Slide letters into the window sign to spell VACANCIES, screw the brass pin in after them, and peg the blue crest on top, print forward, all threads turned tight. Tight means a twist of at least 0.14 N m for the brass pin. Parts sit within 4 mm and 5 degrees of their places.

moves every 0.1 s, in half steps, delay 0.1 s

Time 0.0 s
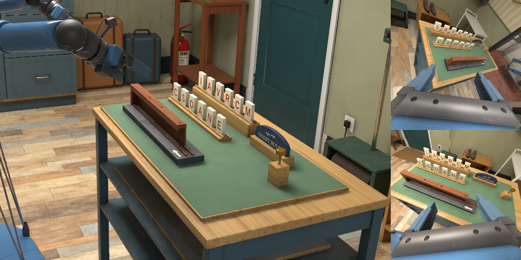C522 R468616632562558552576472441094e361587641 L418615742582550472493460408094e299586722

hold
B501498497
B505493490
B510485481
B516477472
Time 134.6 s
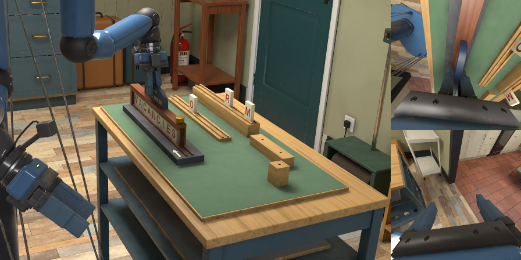C522 R464624456580558488506472404094e399596541 L478647684512596473591500542016e430596632

L499504502
L499506502
L499508502
L500506500500500500500
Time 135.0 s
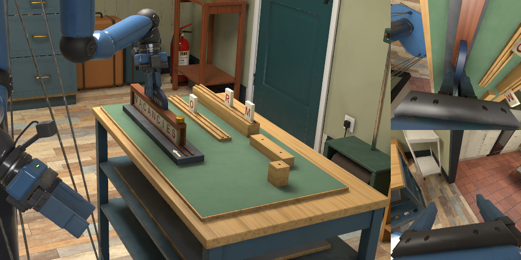C522 R464624456580558488506472404094e399596541 L478648684512596473591500542016e430596632

hold
L499506502
hold
hold
L499506502500500500520
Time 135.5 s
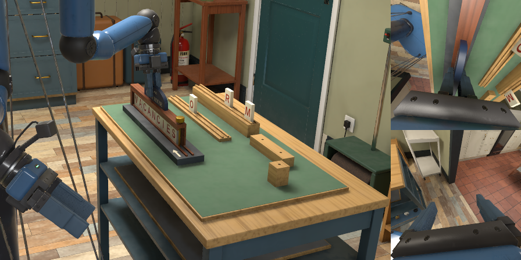C522 R464625456580558488506472404094e399595541 L478648684512596474591500542016e430596632

hold
hold
hold
hold
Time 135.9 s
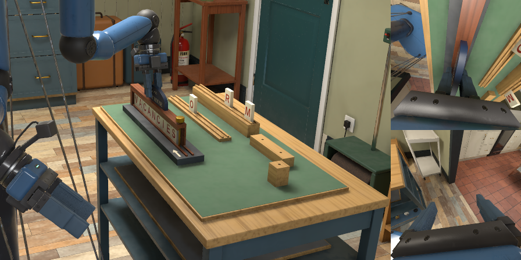C522 R464624456580558488506472404094e399596541 L478649685512596474591500542036e429596632

hold
L495486512501500496504
L485464534506500487500
L480446553509500479500
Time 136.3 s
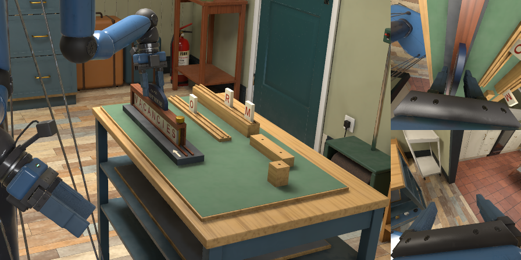C522 R464624456580558488506472404094e399596541 L477645688517595476591495542040e430596632

L482438566511500478500
L514450565510500482500
L562474551
L592488539501502498500
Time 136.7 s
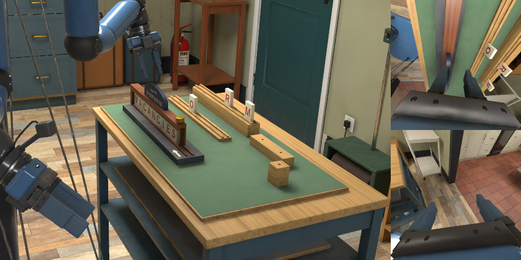C522 R463624456580558488506472404094e399596541 L478635700529594481589480541040e432596637

L602492537501500498500
L594494533
L578494528
L552494519501500498500
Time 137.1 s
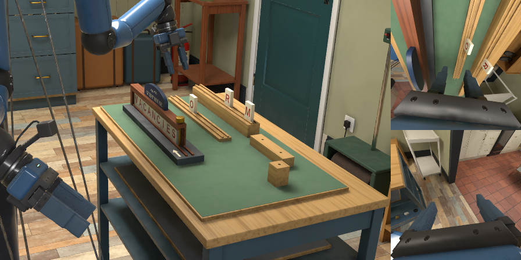C522 R464624456580558488506472404094e399596541 L501633709529594482589480541040e442594653

L521496507
hold
hold
L500500500
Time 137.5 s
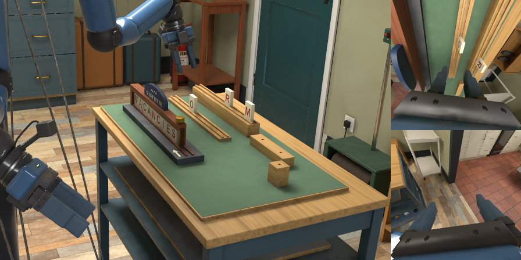C522 R464624456580558488506472404094e399596541 L504633710530594482589479541040e444593655

hold
hold
hold
hold
hold
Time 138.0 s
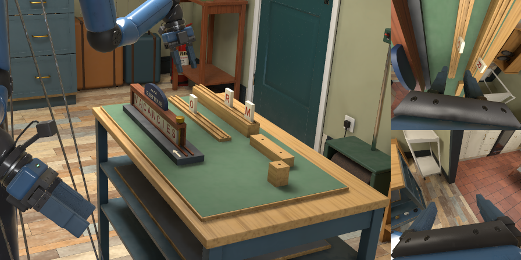C522 R464624456580558488506472404094e399596541 L504633710530594482589479541040e444593655

hold
hold
hold
hold
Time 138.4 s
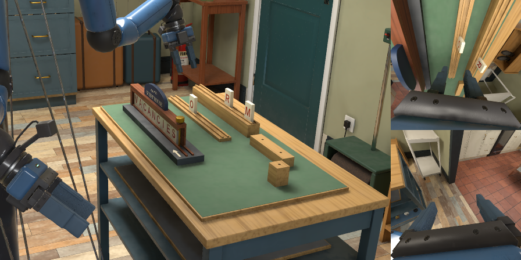C522 R464624456580558488506472404094e399596541 L504633710530594482589479541040e444593655

hold
hold
hold
hold
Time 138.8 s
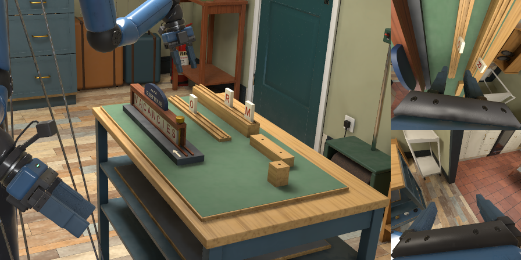C522 R464624456580558488506472404094e399596541 L504633710530594482589479541040e444593655

done
